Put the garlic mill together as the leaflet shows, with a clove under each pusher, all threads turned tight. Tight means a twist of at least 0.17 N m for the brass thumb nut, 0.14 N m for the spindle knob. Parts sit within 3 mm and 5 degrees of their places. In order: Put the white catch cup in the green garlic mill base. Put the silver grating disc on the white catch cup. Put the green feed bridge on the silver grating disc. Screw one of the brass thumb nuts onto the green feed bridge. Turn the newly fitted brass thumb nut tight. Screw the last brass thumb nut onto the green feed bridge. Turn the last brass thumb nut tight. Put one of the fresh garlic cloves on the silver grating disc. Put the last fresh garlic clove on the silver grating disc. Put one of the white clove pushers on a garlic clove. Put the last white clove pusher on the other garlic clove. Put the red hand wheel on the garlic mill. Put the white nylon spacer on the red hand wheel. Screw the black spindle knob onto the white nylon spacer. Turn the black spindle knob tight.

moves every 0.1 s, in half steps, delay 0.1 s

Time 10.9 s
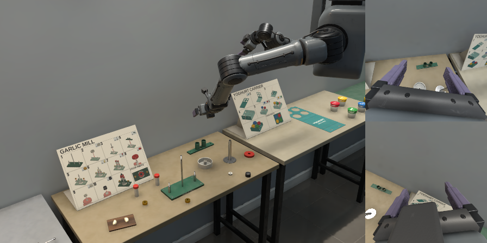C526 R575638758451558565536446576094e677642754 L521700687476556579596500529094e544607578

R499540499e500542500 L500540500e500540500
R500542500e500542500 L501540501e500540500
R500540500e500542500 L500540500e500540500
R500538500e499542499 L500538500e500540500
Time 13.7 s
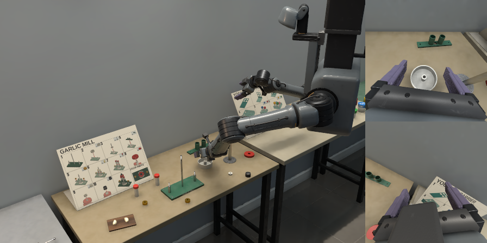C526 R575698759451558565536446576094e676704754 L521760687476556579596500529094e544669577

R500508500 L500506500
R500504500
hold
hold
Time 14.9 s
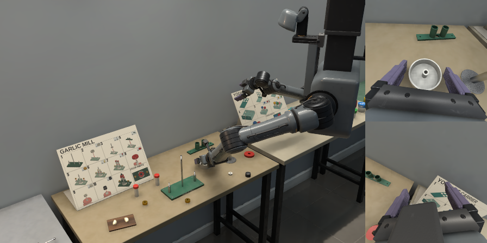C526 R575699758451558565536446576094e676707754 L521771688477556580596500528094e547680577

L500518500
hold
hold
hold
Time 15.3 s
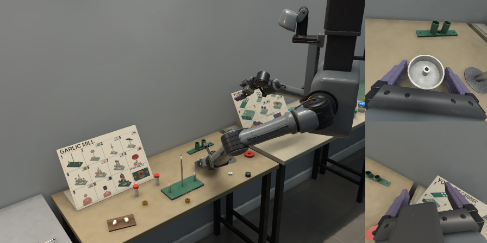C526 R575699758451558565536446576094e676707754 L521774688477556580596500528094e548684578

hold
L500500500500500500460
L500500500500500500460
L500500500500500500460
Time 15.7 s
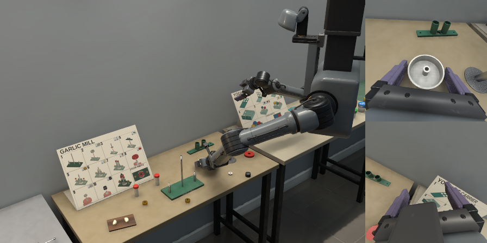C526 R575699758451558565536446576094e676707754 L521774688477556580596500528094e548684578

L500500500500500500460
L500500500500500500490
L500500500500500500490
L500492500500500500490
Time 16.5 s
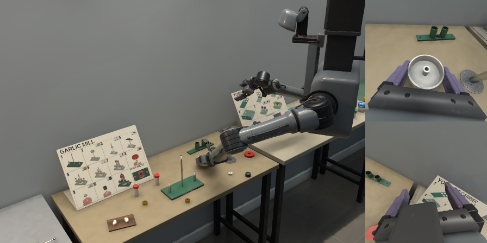C526 R575699758451558565536446576094e676707754 L521768687476556580596500529080e547680576

L485438444500488500500
L480430429500486500500
L476426422500484500500
L476422419500482500500e510446416
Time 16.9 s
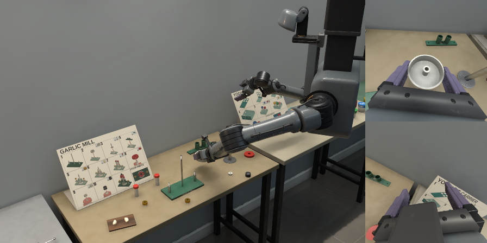C526 R575700758451558565536446576094e676707754 L517754674468556577593500538080e545671562

L476420417500482500500e518446415
L475422415500482500500e526452412
L475428412500484500500e533454414
L474434408500484500500e542464415
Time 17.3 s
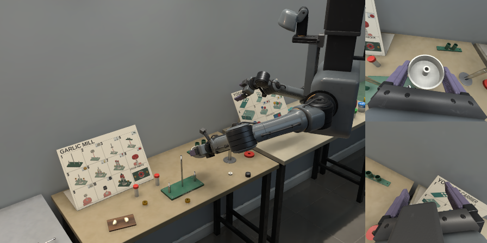C526 R575700758451558565536446576094e676707754 L512736655458556572586500550080e549660542

L473444401500486500500e550472409
L472458396499490499500
L472470396499494499500
L474482405500496500500
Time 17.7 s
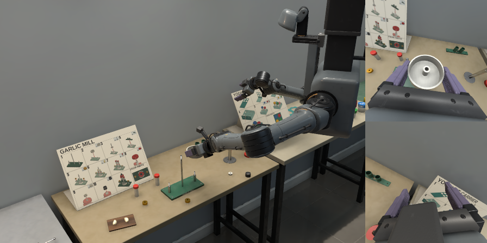C526 R575699758451558565536446576094e676707754 L506724630452556567581500558080e564653519

L482492425
L487498450
L493500477
L495500494
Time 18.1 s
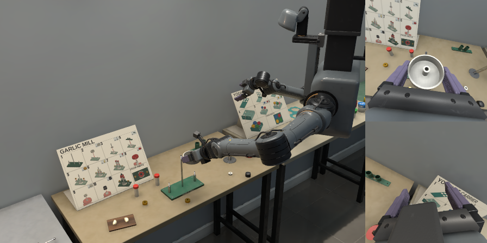C526 R575700758451558565536446576094e676707754 L503723619451556567581500559080e571654512

hold
L500500500
hold
hold
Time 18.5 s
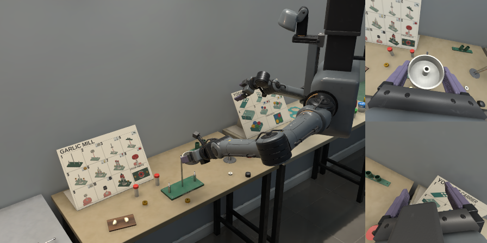C526 R575699758451558565536446576094e676707754 L502723618451556567581501559080e571654512

hold
L489500515
L477500534
L463500552
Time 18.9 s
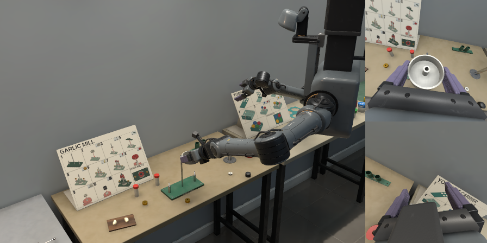C526 R575700758451558565536446576094e676707754 L501723621451556567581500559080e570654513

L457500560e449490559
L459500556503500500500e453492555
L468500545e465498545
L481508527500498500500e478502530
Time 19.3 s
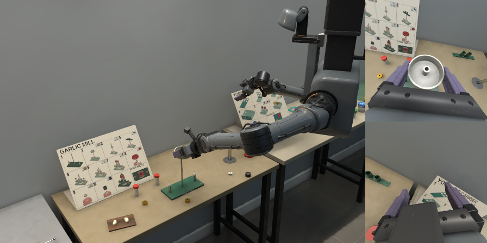C526 R575699759451558565536446576094e676706755 L491724634451555567581499559080e558652526

L491514511e488506516
L497516503e495506507
L500516500e496504504
hold
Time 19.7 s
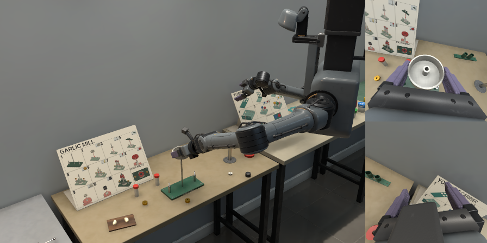C526 R575699758451558565536446576094e676707754 L490726635451556567580500560080e556653529

hold
hold
hold
L500500500
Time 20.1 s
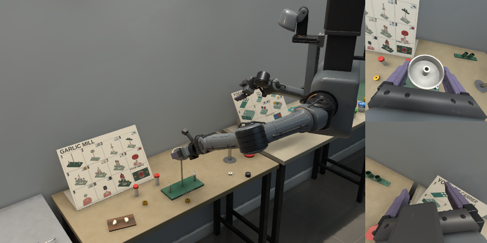C526 R575699758451558565536446576094e676707754 L490727635451556567580500560080e556653529

L500506500500502500500
L499518499
L500524497
L501522499
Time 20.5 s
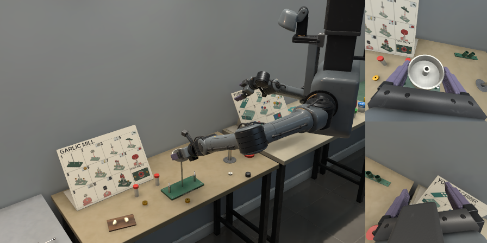C526 R575699758451558565536446576094e676707754 L490730635451556567581500559080e556654530

L500514500
L501508499
hold
hold
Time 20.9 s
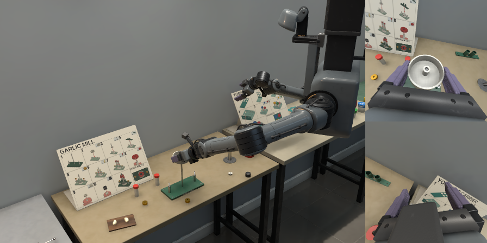C526 R575699758451558565536446576094e676707754 L490732635451555567581500559080e555656530

L501522499
L501546499
L501564499
L500572497
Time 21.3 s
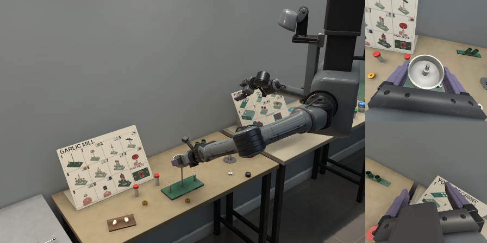C526 R575699758451558565536446576094e676707754 L490739635451556567581500559080e555658532

L500578497
L500580497e488536532
L501580499
L501576499
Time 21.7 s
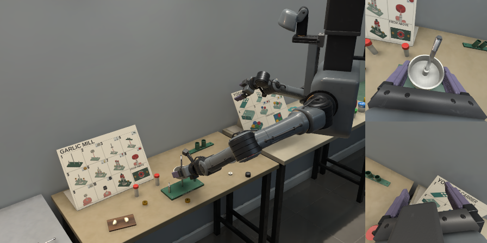C526 R575699759451558565536446576094e676707754 L490756635451556567581500559080e552666538

L501564499
L500550497
L500536497
L503526497497500500500
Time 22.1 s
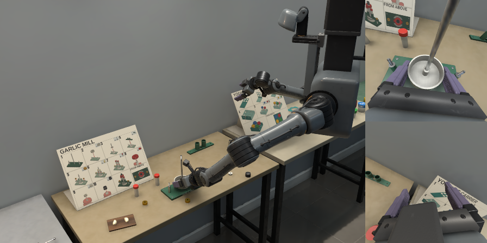C526 R575699759451558565536446576094e676707754 L490769635451556567581500559080e551675544

hold
hold
L500502497
hold
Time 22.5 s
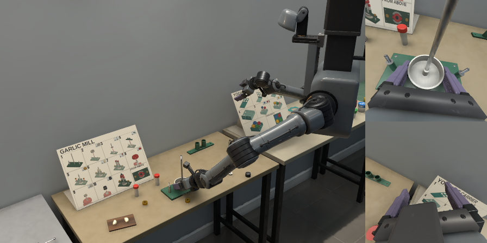C526 R575699759451558565536446576094e676707754 L490771635451556567581500559080e551676545

L500502497500500500513
hold
hold
L501500499
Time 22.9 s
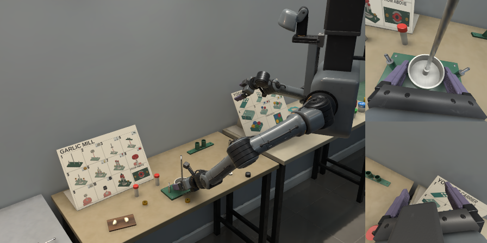C526 R575699758451558565536446576094e676707754 L490772635451556567581500559092e551677545

L500496500
L499484501
L499466501
L500442500
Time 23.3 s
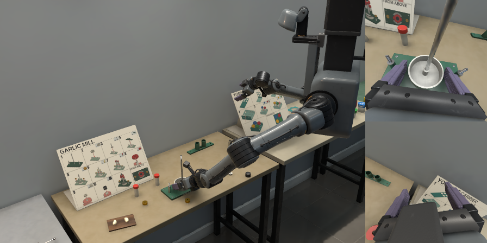C526 R575699758451558565536446576094e676707754 L490769635451556567581500559093e552676544

L500422500e502448469
L503406497499500499500
L510402493
L529416485497504497500
